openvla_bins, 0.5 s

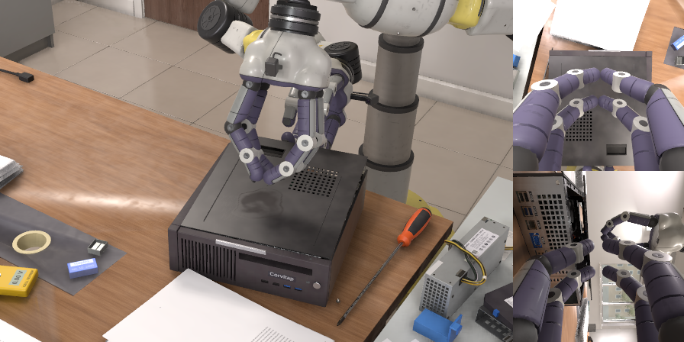R 94 -81 1564, -32 50 -81, 3 -84 -53, 14, tips 29 -20 234, 29 20 234, -29 20 234, -29 -19 234. L 24 -2 1359, -15 97 17, -95 -20 26, 0, tips 30 15 232, 29 -9 232, -29 -12 232, -29 11 232. Camera 930, 2 -84 -55

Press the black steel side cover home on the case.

128 132 131 124 128 130 14 129 128 128 128 128 128 128 128 128 128 128 128 128 128 128 128 128 128 0 128 124 126 128 133 125 128 134 125 128 123 125
